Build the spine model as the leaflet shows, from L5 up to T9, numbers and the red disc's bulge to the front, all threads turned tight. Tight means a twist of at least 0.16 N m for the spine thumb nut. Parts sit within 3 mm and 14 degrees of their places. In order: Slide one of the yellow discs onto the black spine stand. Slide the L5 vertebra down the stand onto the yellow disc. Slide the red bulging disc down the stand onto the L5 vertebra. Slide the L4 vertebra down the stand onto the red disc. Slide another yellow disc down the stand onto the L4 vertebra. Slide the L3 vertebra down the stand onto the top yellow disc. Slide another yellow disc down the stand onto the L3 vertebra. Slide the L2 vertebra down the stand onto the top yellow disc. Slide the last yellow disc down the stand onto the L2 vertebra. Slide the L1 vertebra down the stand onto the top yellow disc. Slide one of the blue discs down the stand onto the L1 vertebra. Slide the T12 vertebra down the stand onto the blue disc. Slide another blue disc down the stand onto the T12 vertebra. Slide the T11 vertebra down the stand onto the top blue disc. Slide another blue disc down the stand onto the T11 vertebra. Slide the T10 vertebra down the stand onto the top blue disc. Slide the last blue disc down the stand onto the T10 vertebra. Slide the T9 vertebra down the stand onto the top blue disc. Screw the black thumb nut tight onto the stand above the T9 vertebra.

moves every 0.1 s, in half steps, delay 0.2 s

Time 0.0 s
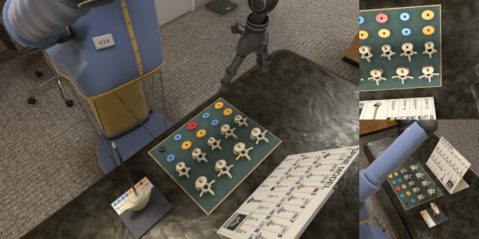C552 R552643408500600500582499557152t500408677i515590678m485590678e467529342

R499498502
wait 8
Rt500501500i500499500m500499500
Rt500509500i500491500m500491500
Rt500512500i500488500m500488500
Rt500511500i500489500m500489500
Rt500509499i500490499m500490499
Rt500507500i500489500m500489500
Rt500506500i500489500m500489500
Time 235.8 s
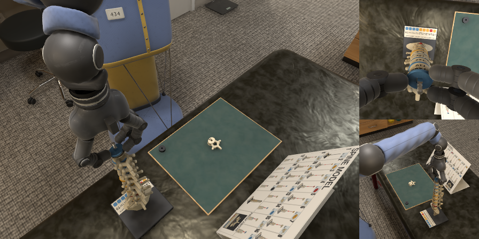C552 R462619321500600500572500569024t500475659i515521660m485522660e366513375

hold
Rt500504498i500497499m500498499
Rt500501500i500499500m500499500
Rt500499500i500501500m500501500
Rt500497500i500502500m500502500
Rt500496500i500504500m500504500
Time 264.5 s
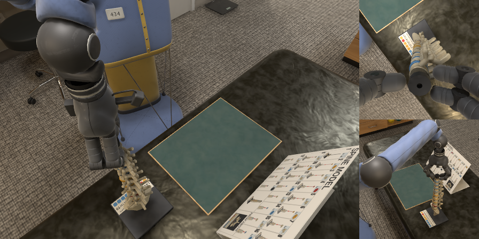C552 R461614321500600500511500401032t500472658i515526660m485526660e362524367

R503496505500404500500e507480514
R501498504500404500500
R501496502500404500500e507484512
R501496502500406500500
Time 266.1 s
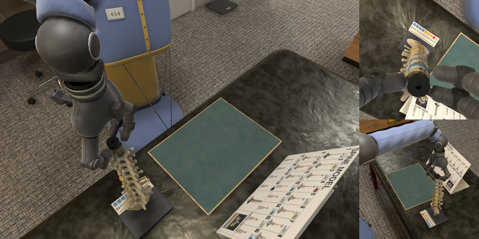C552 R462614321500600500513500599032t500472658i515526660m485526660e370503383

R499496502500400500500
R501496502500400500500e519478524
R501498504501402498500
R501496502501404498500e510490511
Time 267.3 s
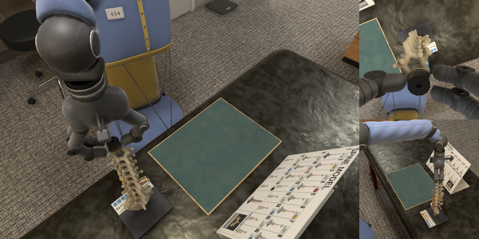C552 R462614321500600500412500452032t500472658i515526660m485526660e376495391

R501496504500404500500e502504494
R501496502500422500500e502504494
R501498502500462500500
hold
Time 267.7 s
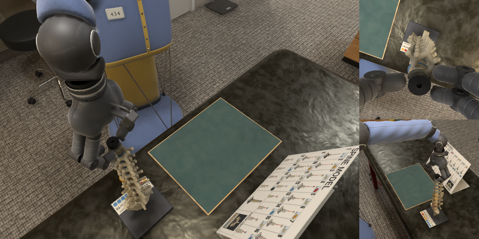C552 R462614321500600500461500408032t500472658i515526660m485526660e376495391

R501498502500500500500
hold
R501494502t500508500i500493500m500493500
R501490504t500513500i500488500m500488500e496510491
R501488504e493512488
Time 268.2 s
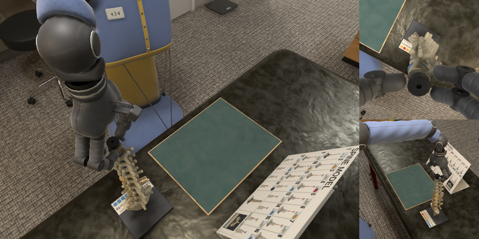C552 R462614321500600500465500406030t500473659i515525660m485525660e376495391

Rt500498499i500502500m500502500
R502496501500520500500t500500496i500503498m500503498
R502496501500558500500t500503494i500501497m500501497
R499496502500588500500t500505496i500498498m500498498
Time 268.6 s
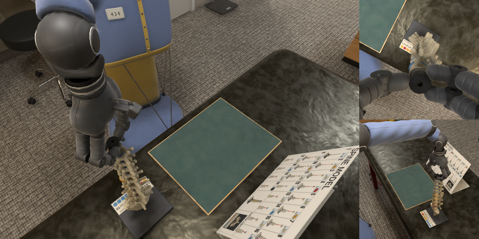C552 R462612322500600500460500408021t500477659i515520660m485520660e374497390

R499498502500600500500t500508497i500495499m500495499
R500498500500602500500
R500496500499602502500e491528471
R500498500499602502500m500497499
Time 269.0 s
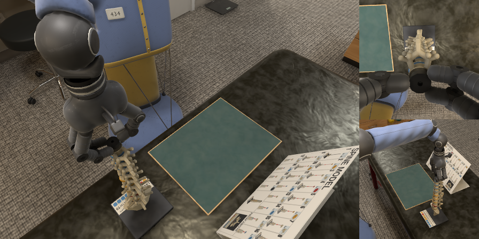C552 R462612322500600500410500456018t500478658i515519658m485518659e370503384

R500498500500602500500
R498498501500602500500e488528474
R498498501500600500500
R499498502500598500500
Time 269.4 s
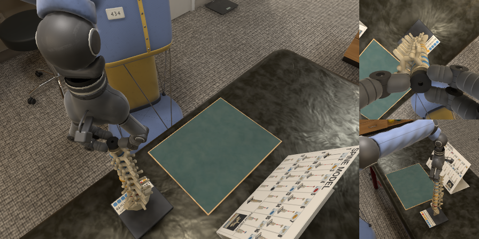C552 R462612321500600500405500531018t500478658i515519659m485518659e367508378

R497498503500598500500e494528478
R497498503500598500500
R499498504500596500500
R497498503499596502500e495524480
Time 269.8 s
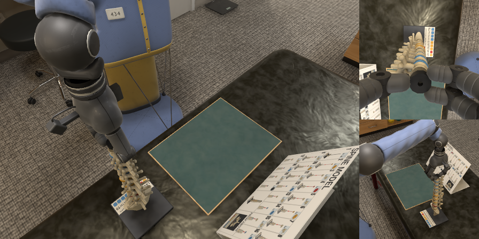C552 R462612321500600500450500587018t500478658i515519659m485518659e365513374

R497498505499598502500
R498498506500598500500e494522482
R498500506500596500500
R500498506500596500500
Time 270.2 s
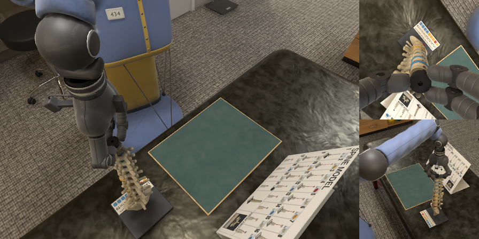C552 R462612321500600500521500598017t500478658i515519659m485518659e363518371

R500498506500596500500e498522485
R500500506499596502500e500512492
R500498506498594501500e501506496
R502498507498590501500e501504496
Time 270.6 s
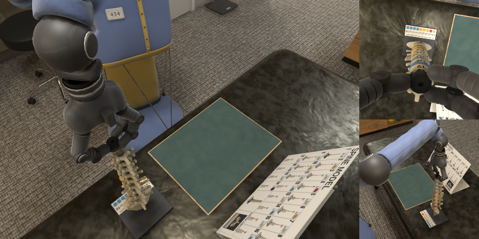C552 R461612321500600500580500560017t500479658i515519659m485518659e363521368

R502498507500588500500e503492505
R502498507500588500500e503496503
R502498507498590499500
R503500505498588499500t500508497i500495499m500495499e499516489
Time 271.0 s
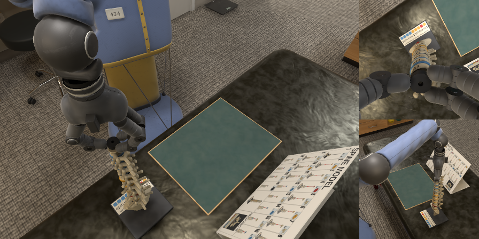C552 R461612321500600500600500497017t500479658i515519659m485518659e363520369

R503498505499588502500e507492504
R505498505499590502500e509492505
R505498503500594500500
R503500503500596500500e498520485
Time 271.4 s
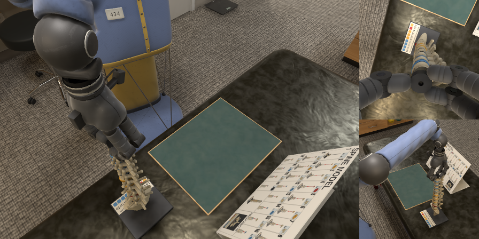C552 R461612321500600500576500435017t500479658i515519659m485517659e363520369

R503500503499596502500
R505500503499590502500e503512490
R504500501500556500500
R504498501500520500500
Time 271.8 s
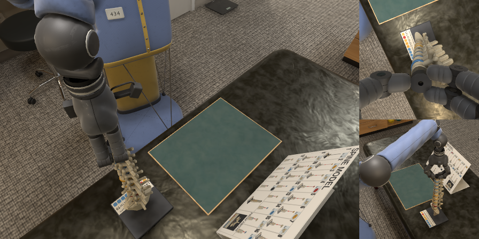C552 R461612322500600500515500401016t500479658i515518659m485517659e363523367

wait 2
Rt500506497i500497498m500497498
Rt500502499i500499499m500499499
Rt500499500i500501500m500501500
Rt500498500i500502500m500502500
Rt500497500i500504500m500504500
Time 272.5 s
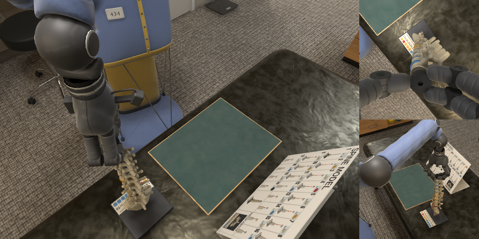C552 R462612322500600500506500400019t500477659i515519659m485517659e363523367

Rt500496500i500505500m500505500
Rt500494500i500506500m500509500
R501498504t500496500i500505501m500506501
Rt500499500
hold
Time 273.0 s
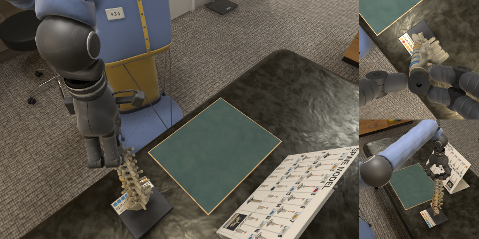C552 R462613321500600501507501400030t500472659i515524659m485524659e363523367

hold
hold
R501498502500494500500e501496502
R499498502500460500500e505482514
R499496504500424500500
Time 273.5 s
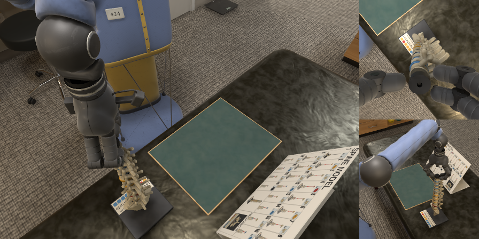C552 R462613321500600501507501400032t500472659i515526660m485526660e363522367

R501494504498406499500e505482514
R501496502500404500500
R501498502500404500500e505484512
R501498502501404498500
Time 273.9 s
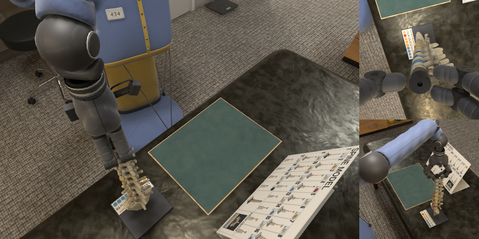C552 R462613322500600500559500420032t500472659i515526660m485526660e364517371

R499496504500404500500e505482514
R499496502500404500500
R501496502500404500500e509480515
R501498502500402500500
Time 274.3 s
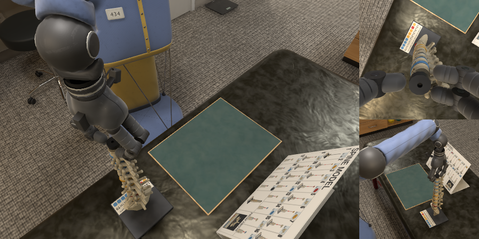C552 R461613321500600500598500480032t500472659i515526660m485526660e365513375

R501496502500400500500e510480517
R499496504500400500500
R501496504500400500500e511480520
R501496502500400500500
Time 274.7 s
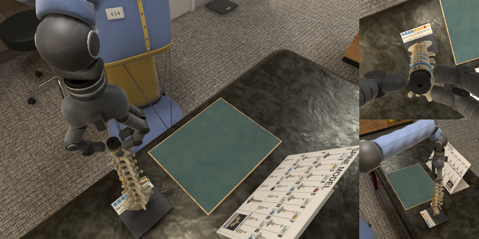C552 R462613321500600500586500551032t500472659i515526660m485526660e367508379

R501496502500400500500e515478521
R501498502501400498500
R501496502501400498500e517476521
R499496502500400500500
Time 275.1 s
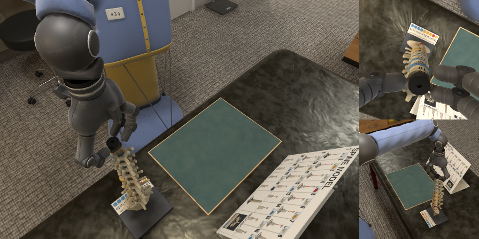C552 R462613321500600500527500596032t500472659i515526660m485526660e370503384

R501494502498400499500
R503498503500400500500e520478524
R501498502500402500500
R501496502500404500500e509494506
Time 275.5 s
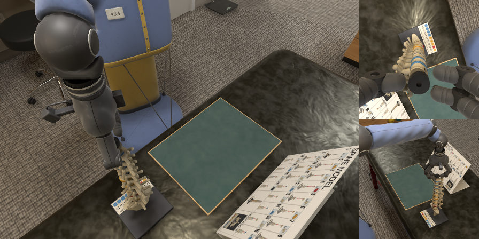C552 R462613321500600500453500588032t500472659i515526660m485526660e375497390

R501496502501404498500e495506495
R499498502501404498500e498506493
R501498504500406500500e502504494
R503496505500404500500e502504494
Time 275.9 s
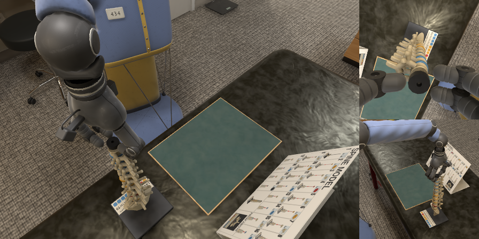C552 R462613321500600501406500533032t500472659i515526660m485526660e376495392

R503496505500404500500e502504494
R501496502500406500500e502504494
R501498502500404500500e502504494
R501498502500404500500e502506494
